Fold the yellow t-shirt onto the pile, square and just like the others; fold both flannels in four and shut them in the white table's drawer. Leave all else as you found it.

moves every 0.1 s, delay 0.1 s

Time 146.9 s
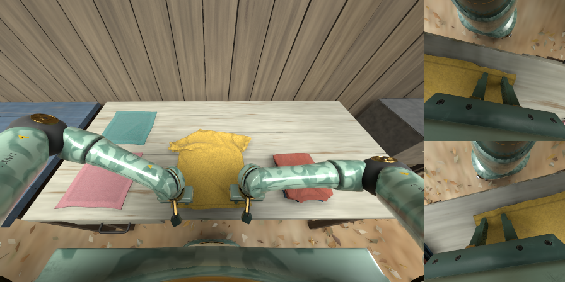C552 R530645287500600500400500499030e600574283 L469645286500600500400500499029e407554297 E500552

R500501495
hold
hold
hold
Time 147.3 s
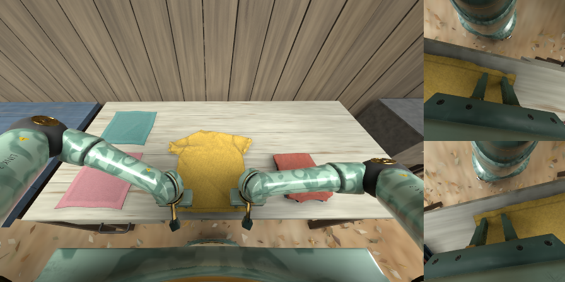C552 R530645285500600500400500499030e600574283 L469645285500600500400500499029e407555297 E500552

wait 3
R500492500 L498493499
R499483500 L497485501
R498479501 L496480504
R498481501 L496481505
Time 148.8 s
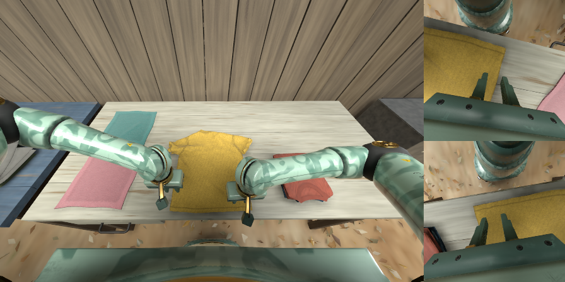C552 R524629286500600500401500488030e596567291 L461628298501600502400501499029e396539295 E500552

R486493501500485500500 L484492534502500501500
R485494501500484500500 L483492536502500501500
R485494500500483500500 L484492537502500501500
R484495500500482500500 L485493537503500500500
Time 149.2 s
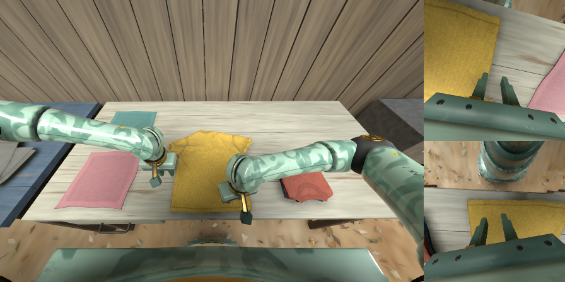C552 R518627286500600500406500465030e589566295 L454625313500600504400500499029e393536292 E500552

R483496500500482500500 L486494536503500500500
R482497500500482500500 L488496533503500500500e500495500
R483497500500483500500 L491497529
R483498500500484501500 L494498525502500501500
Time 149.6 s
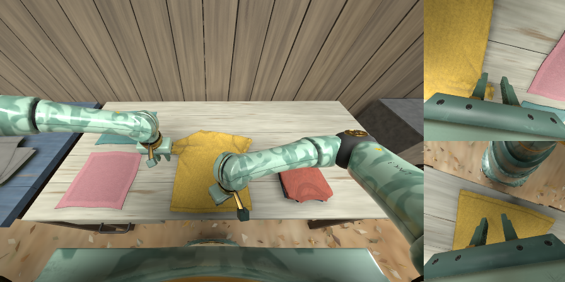C552 R511625287500600500419500442030e581566298 L448623328501600507400501499029e393534292 E500552

R482499499500485501500 L497498522502500501500
R482500499501486500500 L498499520502500500500
R482500500501487499500 L498500518503500500500
R482500499500487499500e478504502 L499500517
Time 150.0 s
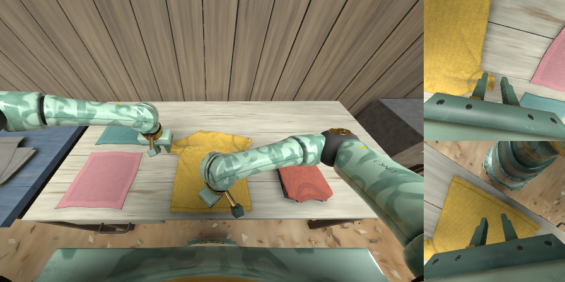C552 R504625287500600500431500427030e575566299 L447623336500600510400500499029e394535294 E500552

R481500499500487498500 L499500517502500500500
R481501499500487498500 L499500517502500500503
R479502499500487497500 L499500517502500500500
R479502499500487497500 L500500516502500500500
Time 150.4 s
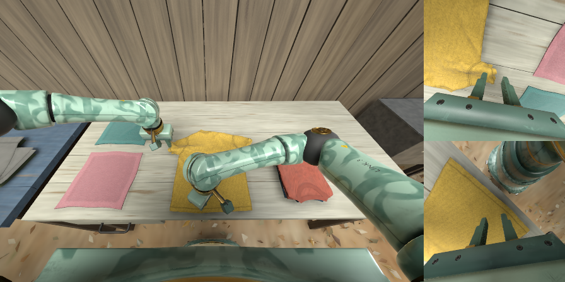C552 R494626286505600500449502414030e562567300 L447623344500599513400500499032e397536295 E500552

R479502500500487496500 L499501514502500500500
R478503499499487496500 L499501514503500500500
R477503499499487496500 L499502513
R477504499499487496500e469503493 L500502512502500500503
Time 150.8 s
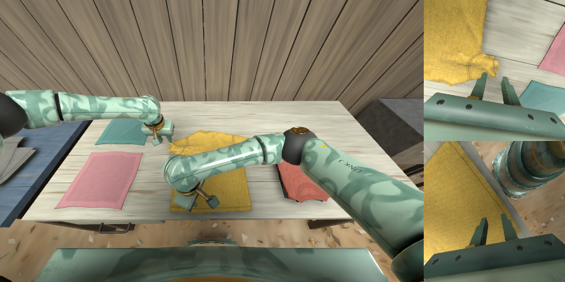C552 R485627286511599500467503406030e549566300 L446624350500599516400500499032e399538297 E500552

R476504499499487495500e468504491 L500502512502500500500
R475505499498488495500 L500503511502500500500
R474506500498488495500 L500504509502500500500
R474506500498487495500 L500504508503500500500
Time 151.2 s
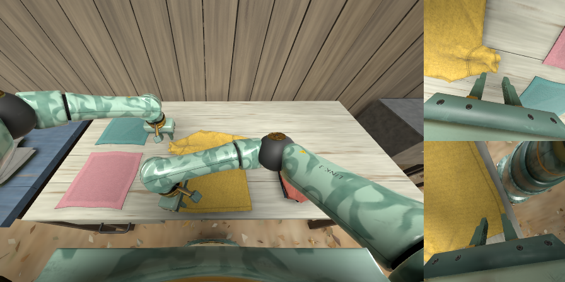C552 R474630286519598499485502401030e535567295 L446625355500598518400500499035e402540298 E500552

R474506499498487495500 L500505507
R476506499499489495500e467506479 L500506505502500500500
R485504499500493497500
R495502499
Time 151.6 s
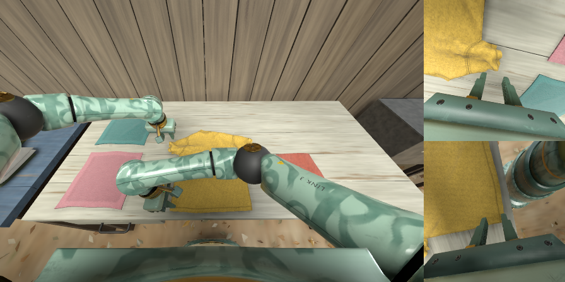C552 R465632286526596500501500400030e522569288 L446628357500598521400500499035e403541298 E500552

L501499500
hold
hold
hold
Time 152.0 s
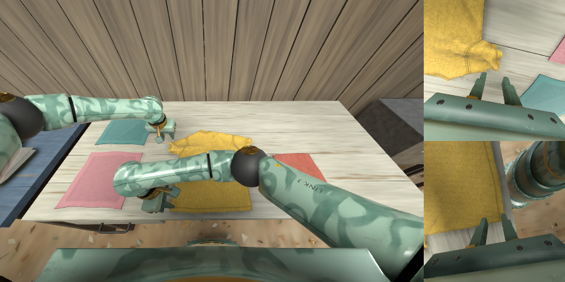C552 R465632286526597501501500400030e522569288 L446628358500598521400500499035e403541298 E500552

R497504499499500506500 L502507502
R494508499499500512500 L504514504
R494509499500500513500 L505517504
R494509499500500511500 L504515504
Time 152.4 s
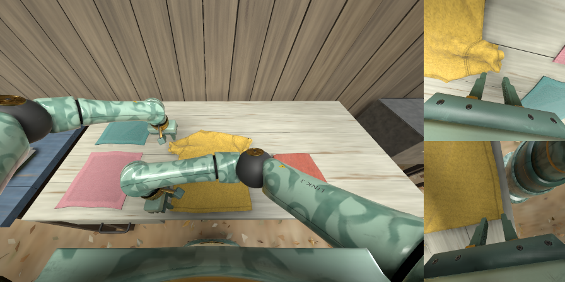C552 R463635286515599500501500400030e525572288 L447632359500598521400500499035e405544299 E500552

R495509499500500509500 L502514502
R497510499500500507500 L501513501
R499510499500500504500 L501513501
R500510499500500502500 L501512500
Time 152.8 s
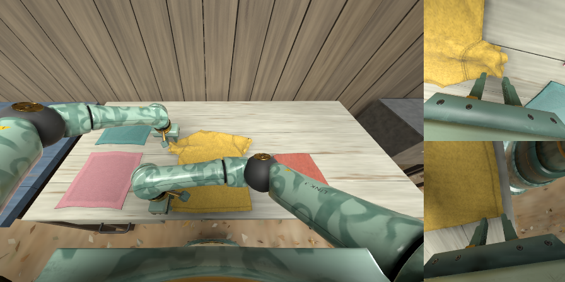C552 R462639286504600500501500400030e531577288 L448638360500598521400500499035e408548300 E500552

R500509500 L500511500
R499509499500500501500 L500511499
R500510499 L500510500
R501509500 L501509500
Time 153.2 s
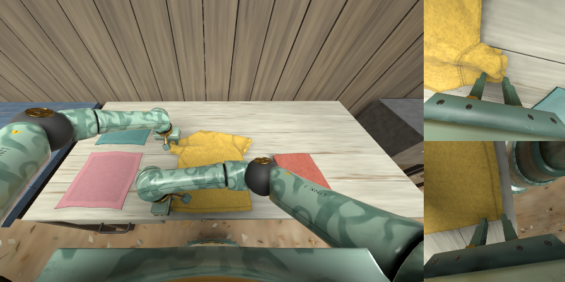C552 R462643285502600500501500400030e532579286 L448643360500598521400500499035e410552299 E500552

R501505500500500500497 L500505500500500500497
R500502500 L500503499
hold
hold
hold
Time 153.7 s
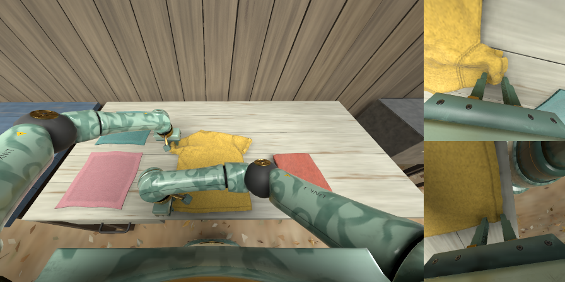C552 R462645286502600500501500400027e532580285 L448644360500598521400500499032e411553300 E500552

hold
R500500499500500501491 L500503499500500500490
R500500499500500501490 L501503499500500500490
R500501498500500500494 L502503499499500501490
R500501498500500500492 L502503499499500501490
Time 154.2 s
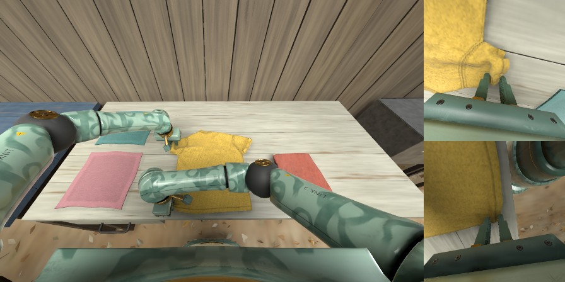C552 R462645285501600500501500400012e532580285 L448644360500598521400500499022e411553300 E500552

R500500498500500500495 L502503499500500500490e504498502
R500500498 L502503499500500500494e504498502
R500501498500500500495 L502503499500500500494e504501502
R500501498 L502503499e503502501
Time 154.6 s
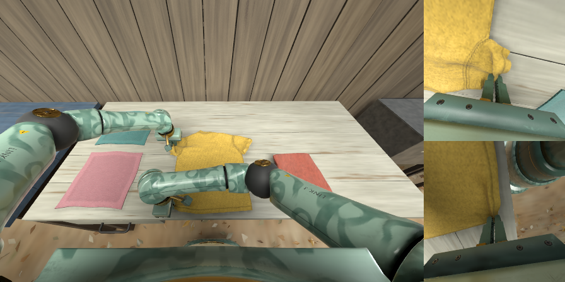C552 R462645285501600500501500400002e532581285 L449644360500598521400500499006e412552300 E500552

L502503499e501503500
hold
L501503499
hold
R500499500 L501501499
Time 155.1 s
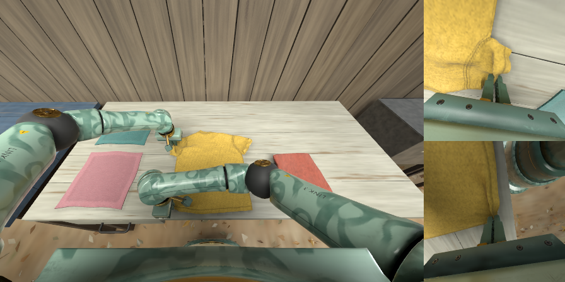C552 R462645284501600500501500400002e532581285 L450644360500598521400500499006e412552300 E500552

R501494502500500502500 L503493499
R503489505500500503500 L505483499501500500500
R505487506499500505500 L508476500502500501500
R507487505499500505500 L510476500
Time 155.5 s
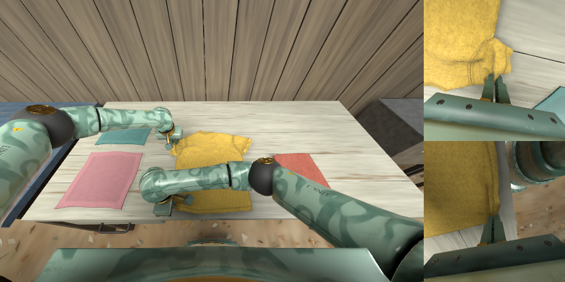C552 R462642285498600500502500400002e534580286 L451640360500598522400500499006e411550300 E500552

R508489504500500506500 L512480499501500500500
R508490503500500506500 L514482499502500500500
R510491502500500507500 L517483500
R511491501500500508500 L520485499502500501500
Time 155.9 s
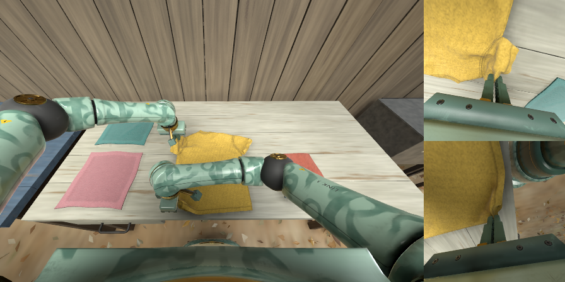C552 R466637287488599500501500400002e545580290 L458630360499597525400500499006e412544302 E500552

R514492500500500509500 L525486499503500502500e516489507
R516492500500500509500 L527487499503499502500
R516494500500500510500 L528490500502499503500
R516496500500500510500 L529494499502499503500
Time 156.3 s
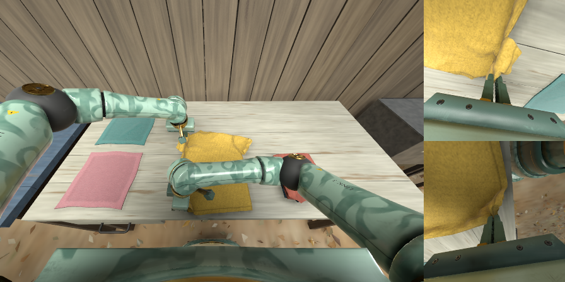C552 R473634288474597500502500400002e559583290 L469625360496596528400496498006e420540305 E500552

R516498500499500510500 L529497499503499502500
R515499501499500511500 L528500500503500502500
R515501501500500512500 L528503500503500502500
R516502500500501512500 L527505499503499502500
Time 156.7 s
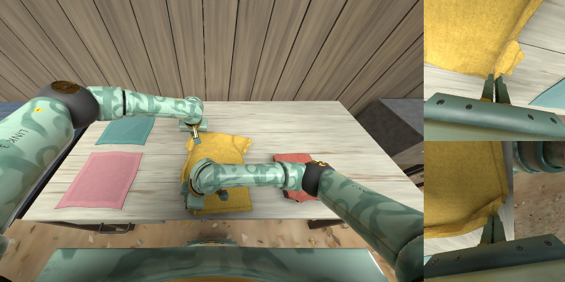C552 R479634288459591499502500400002e574586285 L481625360492595532400493497006e431542307 E500552

R514502500500501511500 L525506499503499502500
R512503500500500510500 L522507499502499502500
R510504500500500510500 L519509499501500502500
R509505500500500509500 L516511499500500502500e523508498
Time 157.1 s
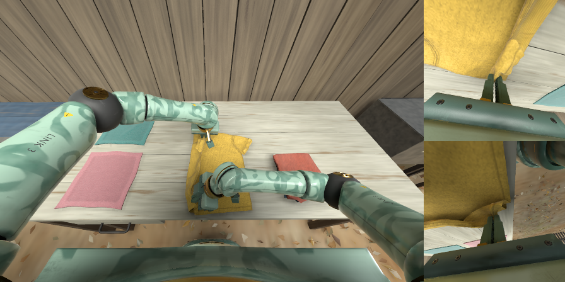C552 R485635288445584499501500400002e586588278 L491629360489593534401490495006e442545307 E500552

R507507500500500508500 L513514500e522509497
R506508500500500508500 L511517500500499501500e520513495
R505510500500500508500 L509520499
R504511500500500507500 L508520499501500501500
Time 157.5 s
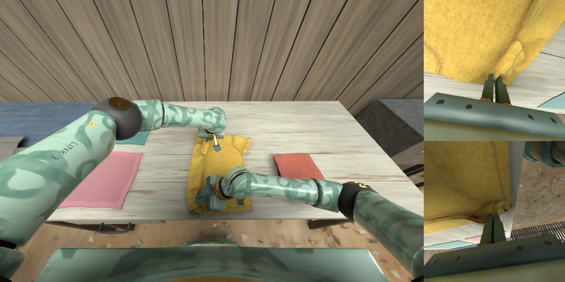C552 R487638288437577499501500400002e591589274 L495635360487593533401488494006e449549306 E500552

L504512500
L501503500500500501500
R500500500
hold
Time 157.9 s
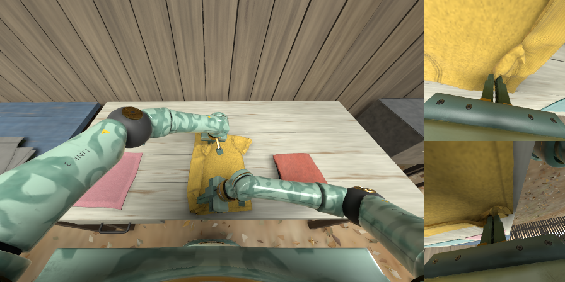C552 R488641288433574499501500400002e594590271 L497639360486593534401487494006e454554304 E500552

hold
R500500499500500500512 L499500500500500500504
R500500498500500500523 L498500500500500500514
L497500500
R500499499500500500505 L498500500500500500510
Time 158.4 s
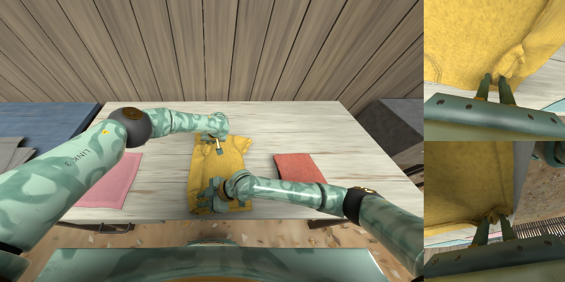C552 R488641288433574499502500400025e594590271 L496640360486593533401487494020e453554304 E500552

R501499499 L498499500
L499499499500500500509
R503498500500500499500
R506495500500500498500 L499499499501500499509
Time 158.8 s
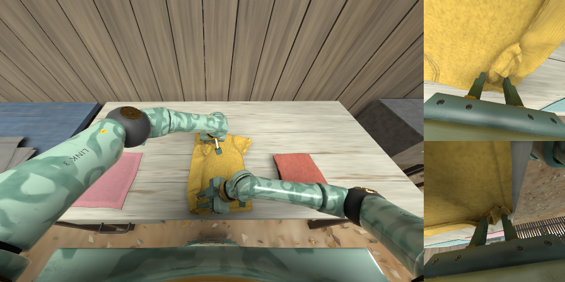C552 R489640288433574499502500400030e595590271 L496639360486593533401487494039e452553304 E500552

R510492500500500496500 L499498500500500498500
R513490499500500493500 L499498500500501498509
R517487499500500491500 L500497499500501498500
R520485500500500490500 L501497499500501497508
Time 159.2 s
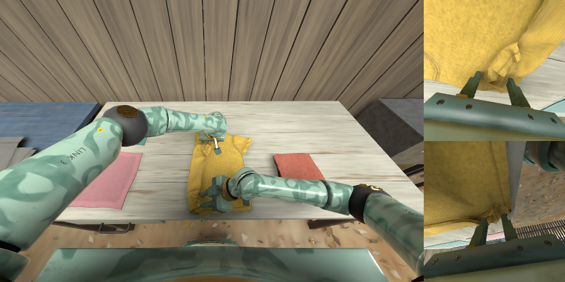C552 R493637288439579499501500400030e597586273 L495639360488593534401489495057e450553305 E500552

R523483500500500489500e507487510 L501496500500501497500
R523482499500500488500 L500496500500501497500
R515488499500500492500
hold
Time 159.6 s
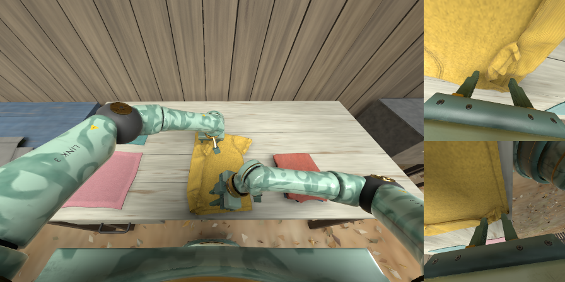C552 R503629288452588500501500400030e600581277 L495637360492594534400493496065e447551305 E500552

hold
hold
R511494501497505495500 L499497495499506498500
R523489503495511490500 L498495490498511495500
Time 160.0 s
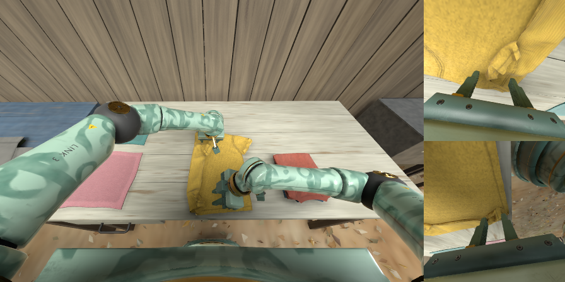C552 R504629288454589499500499400030e600581277 L496637360493594534400494497065e447551305 E500552

R528488505494513489500 L496494489498512494500
R527489505494513489500 L497495490498511495500
R526491507495514490500 L499496492499509496500
R526494508496514491500 L499498494499506496500
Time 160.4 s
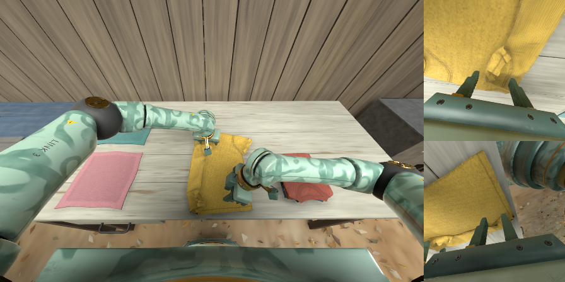C552 R515624290468595500480493402030e604574281 L495635356506595532401501514065e437549306 E500552

R525497509496514493500 L499500497499504497500
R524499511496514494500 L499502499500502498500
R523500513496513494500 L501504499
R522500516497513495500 L500506499500500499500
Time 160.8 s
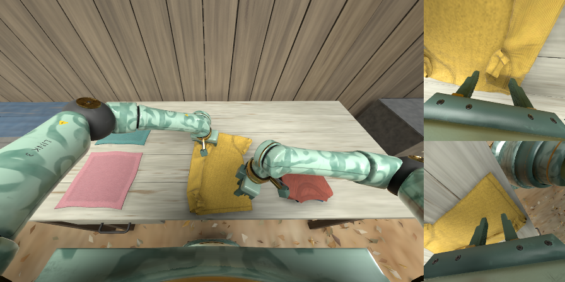C552 R527622295478598500457490410030e609567281 L494636355511594531402505519065e433550306 E500552

R521500517497513496500 L500508500
R521500518497514496500 L500508500500500499500
R519500519498514496500 L500507499500500498500
R517501519498513497500 L500505500
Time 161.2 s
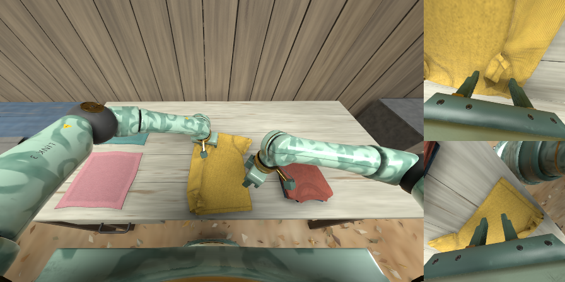C552 R536623303484599500439490421030e612563280 L494639355513594531402507519065e433552305 E500552

R515500519498513497500 L501503500
R513500519499514497500 L503501499500501499500
R512500518499514497500 L505501499
R511500518499514498500 L507500499
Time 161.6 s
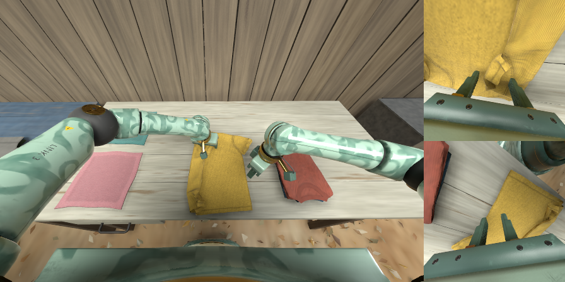C552 R542623311488599500424491436030e613561280 L495640355514594531402508520065e433554305 E500552

R511499519500514498500 L511500498500500499500
R511499519500514498500 L514499498e512499501
R510500519500514499500 L515499498
R510500520500515499500 L517499498
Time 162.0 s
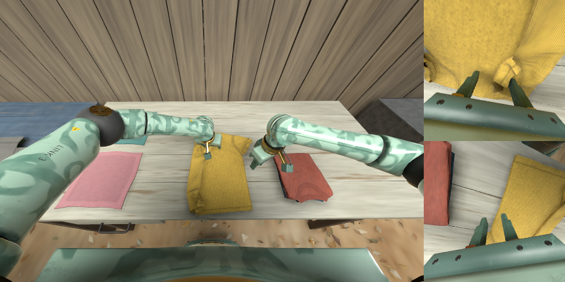C552 R546623318490599502413492451030e613560281 L500640354515594531402509520065e436554305 E500552

R509500520501514499500 L517500498500501499500
R508499520501514499500 L517500498
R507499520501514499500 L516500497
R506499520501514499500 L515499497
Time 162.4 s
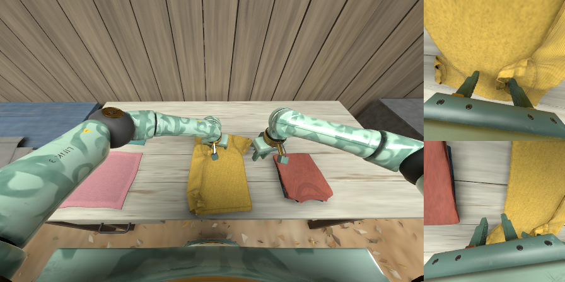C552 R550623328492600505404494473030e611559283 L508641353516594531403510521065e444555304 E500552

R505500519502514499500 L513499497500500499500
R504500519502514500500 L510500497
R502499518501514500500 L507500496
R501499518501514500503 L504498497
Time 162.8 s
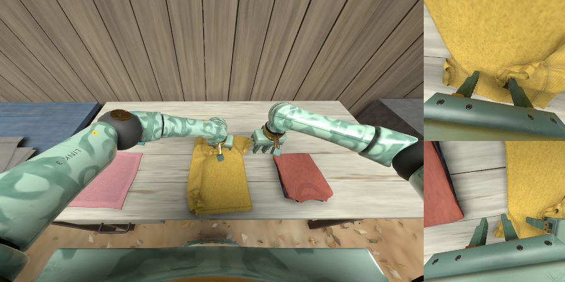C552 R552623336494600508400494494030e609559285 L513641352517594530403511521065e447556304 E500552

R500500518501514499500 L500496496
R499501518501514500503 L499494495499500500500
R499502517501513500500 L497491495
R498503517501513500506 L497487494498500501500
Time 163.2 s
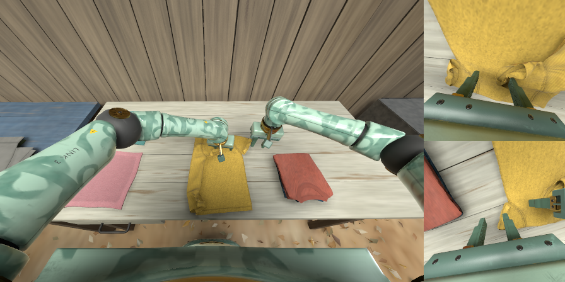C552 R552624344496599510401495514036e605559289 L512638350517594530403511521065e446554305 E500552

R498504516501513500500 L496484493497499501500
R497505516502513500506 L495482493497499501500e493484504
R496505517502513500500 L494480492497500501500
R495505516501513500507 L493479492496500501500
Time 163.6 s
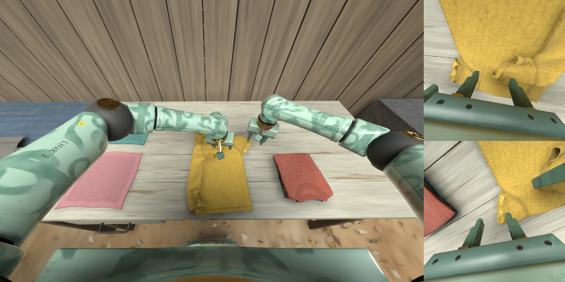C552 R551626351498599512405494531048e601560291 L511632348516595527402511519065e443550306 E500552

R493505516501513501500 L491478492496500502500
R493505515502512501500 L490479492496500502500
R496503509502508500500 L493487494
hold
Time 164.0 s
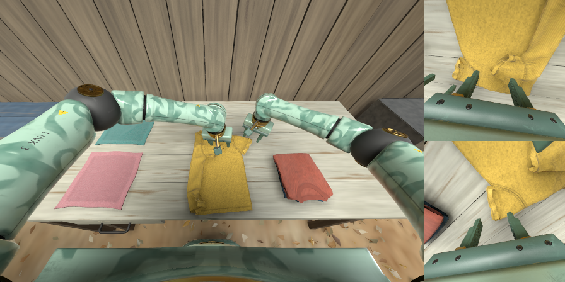C552 R548628357499599514412493547055e594561295 L507623345514597521402510519065e439543307 E500552

R500499500500500500500
hold
hold
R500500499 L500499482498498501489
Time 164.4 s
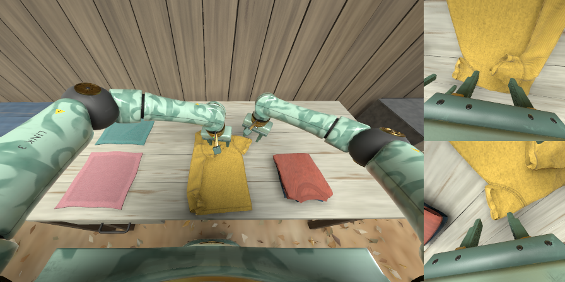C552 R548628358500599514413493548055e593561295 L507623344514597521402510519065e438542307 E500552

R500502499 L500499465496497502479
R500502499 L500499460495496502500
R500502499 L500499460495496502493e502490501
R500502500 L500499462495497502500
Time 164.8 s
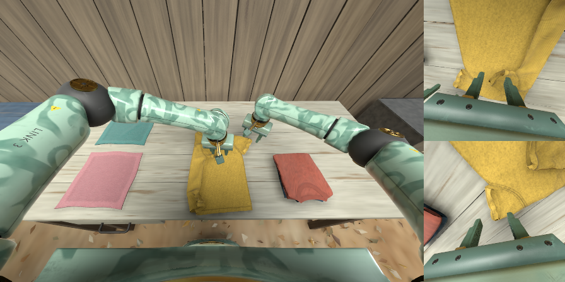C552 R548629357500599514413493548055e593562295 L508623331511598516401508514037e437540308 E500552

R500503500 L500500463495497503497
R500503499 L501500464495497503500
R500503499 L502500466496497503500
R500503500 L507501467496497503500
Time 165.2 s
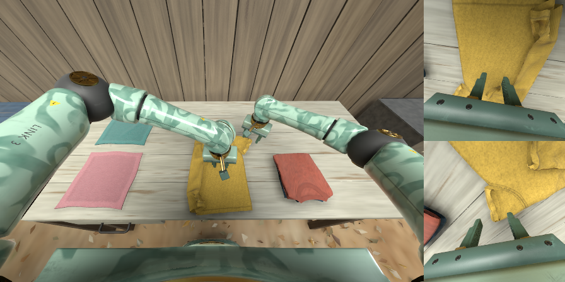C552 R548630357500599514413493548055e593562295 L508623314506599510400505508034e440536308 E500552

R500503501 L514504467496497503500
R501503502 L523507467496497504500
R501503503 L532510466496496504500
R501503503 L537513467497497504500
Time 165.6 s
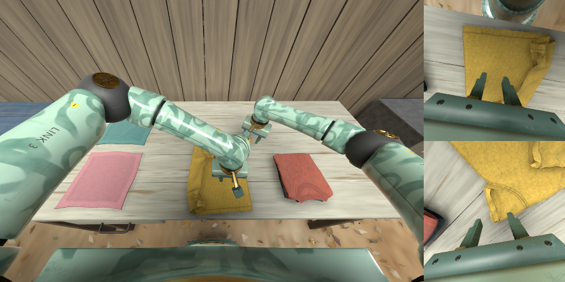C552 R548632358500599514413493548055e592563295 L518626300500600504400500503034e454538306 E500552

R502503504 L539514470498497504500e546520485
R501504504 L539515473498497503500e538534482
R501504503 L536515477498498502500e528541480
R500505502 L527515484499499501500e520538481
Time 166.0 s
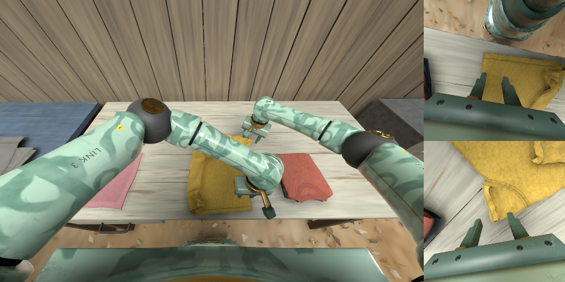C552 R549634360500599513413493548055e590564295 L532632289495600501400495500034e468546301 E500552

R500506502 L517515490500499501500e513530484
R500507501 L508514495e505523489
R500509500 L503513499e500518493
R500512499 L500514501e498516494
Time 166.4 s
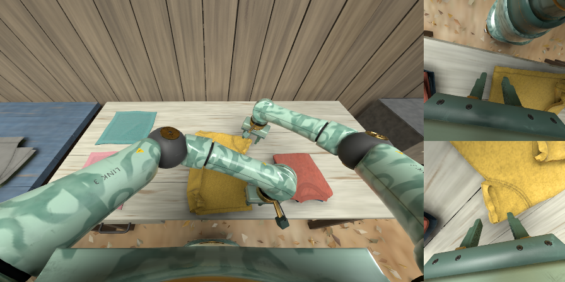C552 R549637361500599514413493548055e588565295 L538639285493600500400493499034e474561293 E500552

R499514499 L500514500e498515494
R500514500 L500513500e498515493
R500514500 L500512500e498514493
R500509500 L500508500
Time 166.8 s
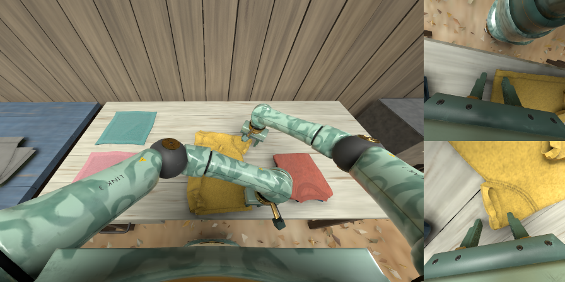C552 R549644361500599513413493548055e586568295 L538645286493600500400493499034e474568290 E500552

hold
hold
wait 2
R501500499501500500486 L498501500500500500492
R502500499501500500472 L497501500500500500483
